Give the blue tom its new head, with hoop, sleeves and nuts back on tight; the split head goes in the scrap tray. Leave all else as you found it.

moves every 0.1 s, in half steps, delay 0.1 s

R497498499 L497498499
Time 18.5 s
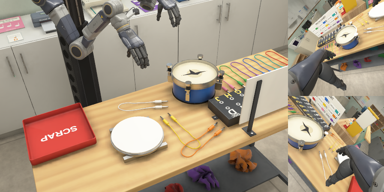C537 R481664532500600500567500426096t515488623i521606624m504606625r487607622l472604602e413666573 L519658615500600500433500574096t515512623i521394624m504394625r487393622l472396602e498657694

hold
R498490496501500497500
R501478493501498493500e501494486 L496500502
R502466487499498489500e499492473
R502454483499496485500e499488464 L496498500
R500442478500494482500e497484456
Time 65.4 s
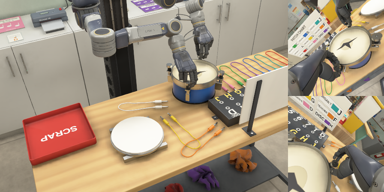C537 R535684512500600500526500404030t515524624i524570625m507569625r490540566l479539560e457629509 L557684569500600500456500590020t515470624i524436625m506434625r490457556l478458551e587631659

R498500501498570501500 L499496498502428499500t501487496i498506498m500509497
R497500503498536501500 L500496500502462499500
L498496501t501486496
Lm499507497
Lt501488497i500504500m499506498
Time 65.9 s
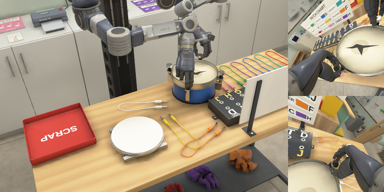C537 R535684512500600500486500401030t515524624i524570625m507569625r490540566l479539560e465631513 L557684569500600500424500565020t515470624i523436624m507435625r490457556l478458551e592633642

Lt501491498i500503500
Rt500502500i500497500m500497500 Lt500493498i500502499m500505498
R497498500500496500500t500511500i500489500m500488500 L498498501500502500500t500497499i499501499m500502499
R497498500500490500500i500489500e490492495 L498498501500510500500t499500500i499499500m500499500
R497498500500468500500t500503500i500497500m500500499e473488484 L497498503500532500500t500501500i500498500m500498500
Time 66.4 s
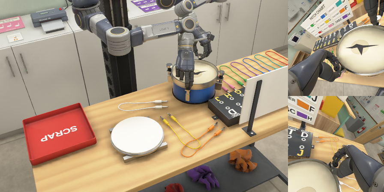C537 R535684512500600500490500401020t515528625i524563626m507564627r490540566l479539560e464630513 L557684569500600500426500567022t515472624i523435625m506434625r490457556l478458551e591632644

R497500503500442500500t501506498i499502499m499499498r500500499l500500499 L497498503500558500500t500502500i500497500m500496500
R497500503502428499500t501511496i499500498m499496497r500500497l500500497 L497500503500574500500m500497500
R496500501502422499500t500512496i499497498m500494497l501500497e426496469 L497498503500580500500e457450595
R494498500500420500500t498512496i499495498m500493497r500500497 L496498501498582501500t500502500r500501502l500501501e459396559
R495498497500424500500t498513496i499495499m500492497r500500497l501501498 L497498500498574501500r500502503e469402529
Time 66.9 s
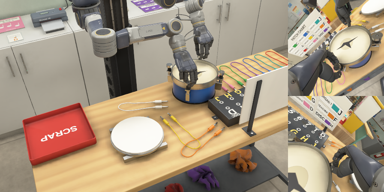C537 R535684513499600500552500415019t517530624i524564624m506565625r490540563l479539557e448628506 L557684570500600502483498599028t515474624i523431625m506430625r490458557l478459551e582620667

R496498498500432500500l500500498 L500496500497566500500l500500501e482452513
R496498498499436498500r500500497l500500498e444500490 L502496499497564500500r500500502l501501502e495490504
R496498498502434499500t497513496l500500498e448498492 L500498500498566501500i500499500r500500504l501502503e511550498
R495498497502430499500r500501497l500501498 L497498500498572501500t500501500l501502503
R495498497500426500500e475514495 L497498500498578501500r500501504l501502503e528570468
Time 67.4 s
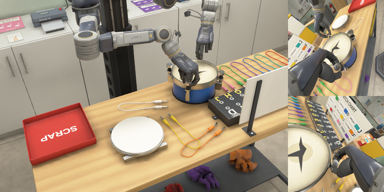C537 R535684513500600500593500464018t517530624i523563625m506564625r490540559l479540553e433629503 L557684569500600500544500590029t515475624i523431625m506430625r490459562l479461555e582623667

R495498497500424500500t497513496r500501498l500501498 L497500500500578500500r500501503l500500502
R496496495502422499500 L497500500499578498500r500500502l500500502
R496496495502420499500 L497498500499580498500r500500502e529522433
R497496497500418500500t496513496r499501499l500501499 L497498500502582499500l500500502
R497496497500412500500e555518508 L497498500502586499500e525504410
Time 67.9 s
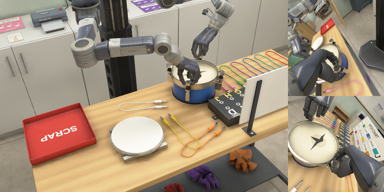C537 R534684512500600499593500536019t517530624i523563625m506565625r490541557l478541551e434638503 L557683569500600500594500535030t515476624i523431625m506430625r490460566l479462558e590632651

R497496497501408502500 L498500501500592500500
R499494496501402502500t497512496r500502499 L500500500499598498500e515496395
R499496496501394502500 L499500498500604497500e509482394
R499494498502416499500 L499498498502582499500e502474416
R500494500502460499500 L498498501501540502500
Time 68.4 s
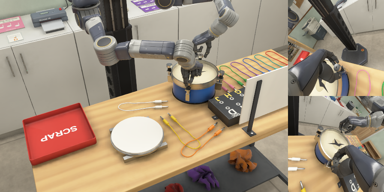C537 R534683512500600500533500595019t516531623i524564625m506566625r490543555l478542551e457637510 L558683569500600500587500451030t515476624i523431625m506430625r490460566l478461559e593630626

L497498503500510500500
hold
R498496501500500500500
R500488500 L497500500500498500500t500492500i500507500m501508500
R499474498500504500500 L497500500500494500500t500489500i500510500m501512500
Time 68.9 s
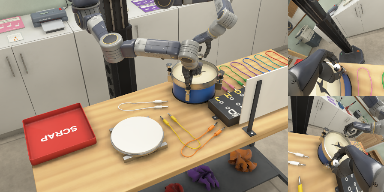C537 R534682512500600500528500596019t515531623i524564625m506566625r490543555l478542551e459636510 L557683569500600500585500447026t515474624i523433625m506432625r490460566l478461559e593629625

R498466491500518500500 L498500501500478500500t500489500i500511500m500511500
R496470474500536500500 L498500501499452498500t501496498i500500499m499501498e501500544
R492488457501552502500t499506498i500499499m500492497 L500502503499422498500t502489496i499502498m499503496r500500497l501499498
R489512441500568500500e441508477 L500502503500398500500t503483494i498504497m500506495e493502599
R488538439500580500500t500507498i500499500m500493497e424520479 L497498503500386500500t503485495i498506498m500507497r500500497l501499497
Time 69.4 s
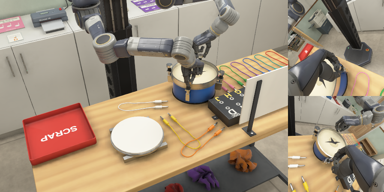C537 R534679502500600500562500579019t513530623i523563624m506566625r490543555l478542551e449635506 L558684569500600500600500500019t514470624i524435625m506435625r490460564l479461558e592630641

R488558447500584500500t500509498m500493497e422532486 L495498504500380500500t503485496i499509498m500509497r500500497
R492568460499584498500t501511497i500498500m500492497e431534491 L495498504500382500500i499509498r500500497l500500498
R494574471499582498500t501513497i500497499m500491497e441528496 L497496503500386500500r500500497l500500498
R494570481500574497500t501513496e458516497 L497496503498396501500
R497558490500558497500t501514496i499495499m499489496 L496496501497416500500t504485496r500499497l500499498
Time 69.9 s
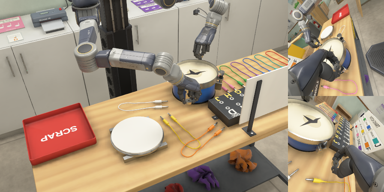C537 R532697491500600500599500514019t513530623i524562624m507566625r490543555l478542551e432642504 L557684569500600501550499587019t514470624i524435625m506436625r490460560l479460554e582619666

R499546496499548498500t501514496 L496496501499432498500e479440513
R499542498500544500500e494514502 L497498503500438500500t503484495l500499498e488468505
R499538498500538500500t501509498i500498500m500491497e498524504 L494498502498438501500r499499498l500499498e500504503
R497530500500530500500 L494498502500438500500e513542494
R497524500500524500500 L496496501500436500500e525574483
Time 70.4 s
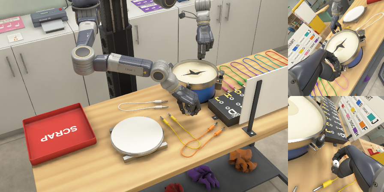C537 R532708490500600500597500476019t514529624i524562625m507565625r490543555l478542551e430645504 L557683569500600501491499600019t515470624i524435625m506436625r490459556l478458551e580615668

R497522503500522500500 L496496501499434498500t503485495r500498499e533592461
R497518503499516498500 L496496501500428497500e544574428
R497516500 L496496498500418500500
R497514500500502500500 L496494498499418498500
R497508500 L497494500500448497500e524496405
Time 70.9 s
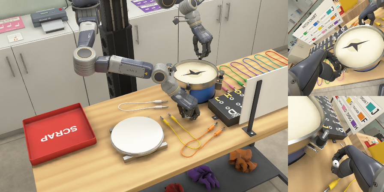C537 R532713490500600500594500465019t514529624i524562625m507565625r490543555l478542551e430647505 L557683569499600499429500571019t516470624i524435625m506436625r490457556l478458551e591630648

L497496500
Rt502512497i499498499
Rt501511497i499499499 Lm500507497
Rt501508498m499494498 L497496500500500500500
R498500501500502500500t500503499i500499500m500498499 L497488500
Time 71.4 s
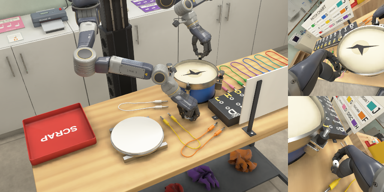C537 R532714490500600500594500465019t515529624i523562625m506565625r490543555l478542551e430647505 L557682569500600500424500565019t516470624i524435625m507437625r490457556l478458551e592629643

R498498501500504500500t499499500i501500500m500501500 L498478501
R497496500500506500500t499498500i500502500m501502500 L504472505500508500500
R497492500500506500500t499497500i500503500m500503500 L513474510500518500500
R497476503500504500500t500496500i500505500m500504500 L530484522500530500500t500484495m499506498
R497456505500506500500t500495500i500508500m500505500r500498504l500498504 L546496532500540500500
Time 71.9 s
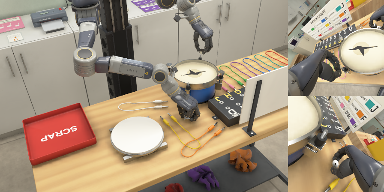C537 R532712490500600500592500461027t514525624i524566625m507568625r490543555l478542551e430646504 L561677571500600500433500574019t516470624i524435625m506437625r490457556l478458551e588628656

R496430514500518500500m500504500l500499503e499462493 L554512535500546500500
R494410524500532500500t501498500r500498507l501498506e503446492 L555526537500550500500
R490404540500538500500r500500504l501500503e508444493 L551542532500552500500
R484412561500540500500r500500502l500500503e519446497 L546552526499554498500
R481424579500542500500r500500502l500500502e526450499 L537560521499554498500
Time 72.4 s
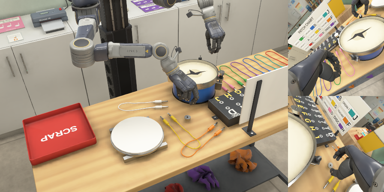C537 R530689499500600500577500437035t515522624i524572625m507572625r490541563l478540557e431633503 L575686580499600501473499596019t515470624i524435625m506436625r490457556l478458551e569636683

R477436593500542500500e537456503 L530566519499552498500
R475448600501542502500r500500502e555464508 L520570514499552498500
R473460607501542502500r500500502l501500501e566470512 L515570511499552498500
R472472611501542502500e579480519 L508566506500548497500
R473482613501542502500r500499501e593484528 L501558504500542497500
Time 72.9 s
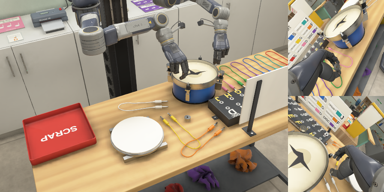C537 R524676526501600500547499412035t515522624i524572625m507572625r490541566l479540559e446624505 L581705583499600500520500598019t515470624i524435625m506436625r490457556l478458551e568648682

R473490613501542502500e598462540 L498544504499530498500
R472500611501540502500e598448553 L498528501499518498500
R476510589501534502500e580458550 L498518501502508499500
R483518560501524502500e555474540 L497514500
R489516530501512502500e529486525 L497508500
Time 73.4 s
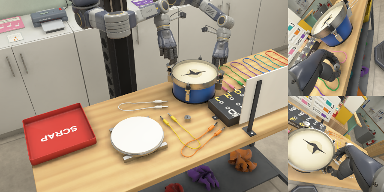C537 R518677551501600499516499401035t515522624i524572625m507572625r490540566l479540559e468614517 L581713583500600500535500594019t515470624i524435625m506436625r490457556l478458551e569652679

R495506510501504502500 Lm500508497
hold
hold
hold
hold
hold
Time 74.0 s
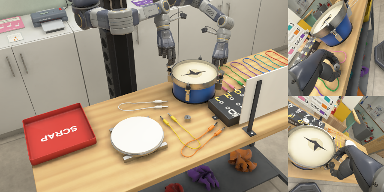C537 R518678552500600500514500401035t515522624i524572625m507572625r490540566l479540559e469613518 L581713583500600500535500594019t515470624i524436625m506437625r490457556l478458551e569653679

R498500501
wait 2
R497500503
hold
R496508501e501496502 L498502501500502500500t502486496i499506498m500506497r500500501
R496522501e503490503 L498500501500504500500t501495499i499501500m500500499r500500503l501502502
R496528501e505490506 L497500500500506497500t500505500i500495500m500493500r500502507l500501504
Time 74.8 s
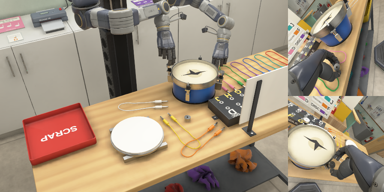C537 R518680552500600500514500401035t515522624i524572625m507572625r490540566l479540559e469612519 L581713583499600500536501593020t515470624i524435625m506436625r490457557l478459552e569653679

R496526501e504502502 L497498500500506497500t500508501i500493501m500492501r500502508l500501505
R497518500e503506500 L497486500t501508501i500491501m500492501l500501504
R497508500 L497468500t500505500i500492501m500497500r500501503l500500502
R497500500 L496444493t500502500i500497500r500500502l500500502
L495420478500500500500i500501500r500500501
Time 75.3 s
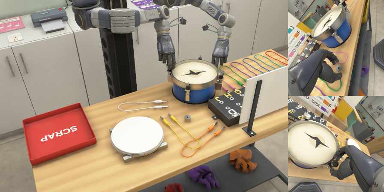C537 R518685552500600500514500401035t515522624i524572625m507572625r490540566l479540559e470613519 L581707582500600500539500592037t515479625i523426626m506428625r490460565l478460557e571650678

L491410455t500499500r500500501e544452465
L488414431500502500500t500499500l501500501e557448446
L488424415e560458425
L486436407e556460415
L482446399l500501501
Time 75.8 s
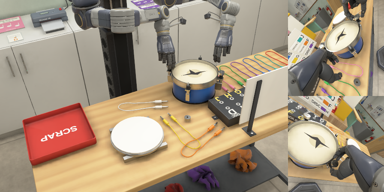C537 R518685552500600500514500401035t515522624i524572625m507572625r490540566l479540559e470613519 L579685563500600500540500592036t515479625i523428626m506428625r490460566l479460559e585637663

L482452397500502500500
L483462394e535472393
L483472391e524476387
L485484405e514486406
L488500434e505498432
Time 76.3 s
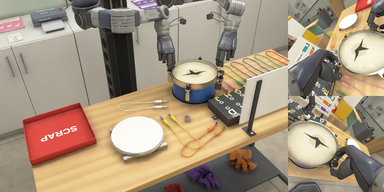C537 R518684552500600500514500401035t515522624i524572625m507572625r490540566l479540559e470612519 L575676535500600501541499591036t515479625i523428626m506428625r490460566l478461560e593630634

L491508462e501506462
hold
L497500500
hold
hold
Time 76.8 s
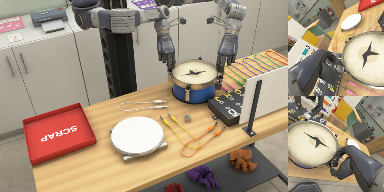C537 R518684552500600500514500401035t515522624i524572625m507572625r490540566l479540559e470613519 L574677530500600500541500591036t515479625i523428626m506428625r490460566l478461560e593631629

hold
hold
R497498500
R496498498
hold
hold
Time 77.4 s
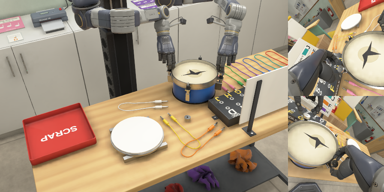C537 R518684552500600500514500401035t515522624i524572625m507572625r490540566l479540559e470613519 L574678530500600500541500591036t515479625i523428626m506428625r490460566l478461560e593631629

R498500501
Rt500503500i500497500m500496500 L498502501500504500500
R498500501500498500500t500511501i500489501m500488500 L498510501500518500500
R498498501500494500500m500488500 L497518500500534500500
R497498500500492500500t500511500i500489500 L494522500500552500500e497528463
R496500501500486500500t500499499m500500499 L496520501500566500500e494526447
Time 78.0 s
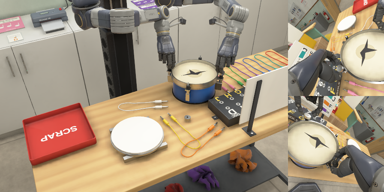C537 R518684552500600500517500401021t515528626i524563626m507564627r490540566l479540559e469612519 L574681530500600500557500582036t515479625i523428626m506428625r490460566l478461560e593636625

R497500503500464500500t501513496i499494498m499493497r500500499 L497516500500574500500e491518437
R497500503500438500500t501524492i498491496m499488495r500500497l500500497 L497512500499578498500e487508424
R496500501500410500500t501525492i498490496m499487495e417482458 L497508500499586498500e478498413
R494500500500392500500r500500497 L497500500500592500500e471490399
R494498500500392500500t501527490i498489496m500487494r500500497l501501498 L497496500500590500500
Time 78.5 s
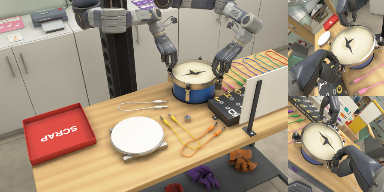C537 R518685552499600500566500425017t516529625i524561625m506563626r490540563l479540557e453608511 L575685530500600500598500522036t515479625i523428626m506428625r490460566l478461560e588637604

R493500498500398500500t501529489i497488495m500486494r500500497l501501498e383496468 L497498500500584497500
R493500498502410499500t501530488i497486495m499485493r500500497l500501498 L498500501500566497500e467480431
R494500500502428499500r500501497l500500498e438482498 L498498501500542500500
R496500498500440500500t500528489l500500498 L498496501500528500500
R497500497500444500500 L498498501502524499500
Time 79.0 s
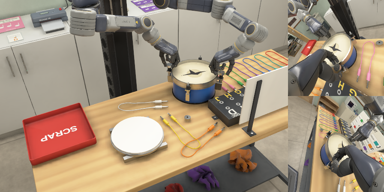C537 R517684552500600500600500499017t517531624i524562626m505564626r490540559l479541553e432605507 L575684529499600500593501463036t515479625i523428626m506428625r490460566l478461560e581634589

R496500495500446500500r500501498l500501498 L498498501500518497500
R496500495500444500500e484530490
R499500496501442502500 L496498501500502500500
R499500496501442502500t499528489i497485494r499501499
R499500496502436499500e507580486 L497500500
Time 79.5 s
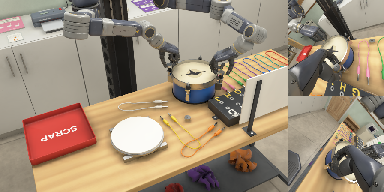C537 R517684552500600499587501550017t517530624i524562626m505563626r490541556l478542551e428616504 L575684529500600500588500453036t515479625i523428626m506428625r490460566l478461560e580633586

R499500496500420500500 Le497492497
R499500496500406503500
R502500496500394503500e584552509
R502500496501386502500
R500500497501382502500t498528489r500501500e611512531
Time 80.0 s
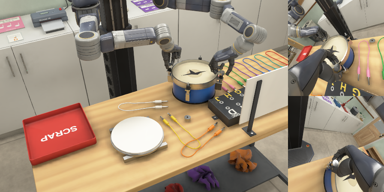C537 R517684552500600499520500598017t517531624i524562626m505564626r490542556l478542551e445631505 L574684529500600500588500453036t515479625i523428626m506428625r490460566l478461560e580632586

R502498499500386500500
R502498499498424501500
R503498500500470503500
hold
hold
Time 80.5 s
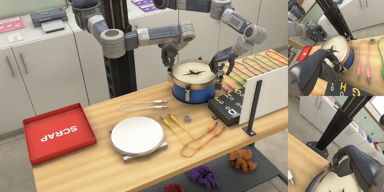C537 R517684551500600500454500589017t516531624i524562625m505564626r490543556l478542551e460632511 L574684529500600500588500453036t515479625i523428626m506428625r490460566l478461560e580632586

hold
R501498502t498528489m501484493
L500500503
L501500504
hold
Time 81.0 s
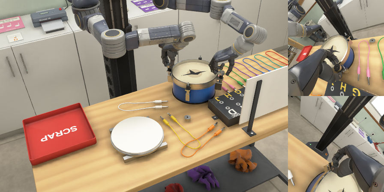C537 R517684551500600500454500589017t514531624i524561625m507565626r490543556l478542551e460632511 L575684529500600500588500453036t515479625i523428626m506428625r490460566l478461560e580632586

hold
hold
R501498502500504500500t500516495i498492497m499490496 L497500503500498500500t500492500i500508500m500507500
R501498502500514500500t500501500i500499500m500499500e495496497 L497500503500494500500t500487500i500512500m500512500
R501500502499540498500t500499500i500501500m500501500 L498498501500492500500t500487500i500513500m500512500
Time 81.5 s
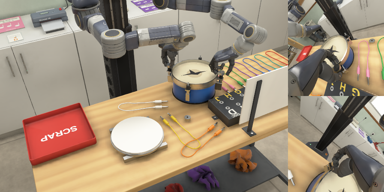C537 R517684551500600501456500590018t513531624i524562625m507566626r490543556l478542551e459631510 L575684529500600500589500454027t515474625i524432626m506432625r490460566l478461560e580632587

R500500503499568498500t500498500i500502500m500502500e438500474 L497498503500486500500t500498499i500501499m500499499
R500500503500596500500t500497499i499503499m500502499 L497500503499464498500t501488495i499504497m500503497r500500498l501499498
R498498501501612502500t500494499i499506499m500504499r500499502l500499501e399490471 L498500501499438498500t503476491i498508496m500508495r500500497
R498498501500614500500t501495500m499503499l501498503 L498498504500416500500t504472489i498512496m500511495r500500497l501500497
R495498504500610500500t501497501i499504500m499500500r500498506l501498505e417454489 L495496504500402500500t504482494i498509497m500508497r500500497l500500497e538516599
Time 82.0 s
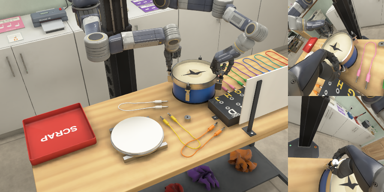C537 R518685551500600499532501595029t513525624i524568625m508571625r490542557l478541552e437629503 L575685529501600500599499488019t514470624i524436625m506435624r490460564l479460558e587635600

R497496505502594499500i500501500r500499504l500500504 L495496504498408501500r500500497
R497498503502576499500t501501500l500500502e466428506 L497496503498424501500r500500497l500500498
R498500501502568499500i500499501r500500502l500500502 L497496500500432500500t503480493i499509497m499510496r500500497l501499498
R498498501500564497500 L497496500500436500500t503482494m499509496l501499498e509496556
R497498503500560500500i500499500r500500502l500500502e517418525 L498496501498440501500t502484495i499507498m500508497r500499497l500499498
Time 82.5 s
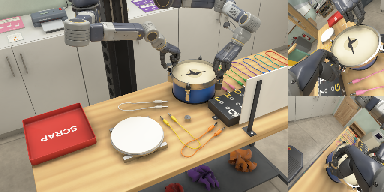C537 R517685551500600500590501544031t515524624i524570626m507570625r490541563l478540557e429607506 L574684530500600501580499560018t515469624i524437625m506435625r490460560l479460554e592637621

R497500505501556502500r500500502e516464513 L498496501498444501500m500508497l500500498
R498500504502554499500r500500502l501500501e517500501 L497496500500446500500l500499498e503466534
R498498501500554497500r500500502l501500501 L497496500500446500500t502482494i498509497m499509496r499499499l500499499
R499498498499558498500 L497498500500442500500t502484495i499508498m500508497e501448526
R501498502500564500500l500499501 L498496501500438500500r500499499
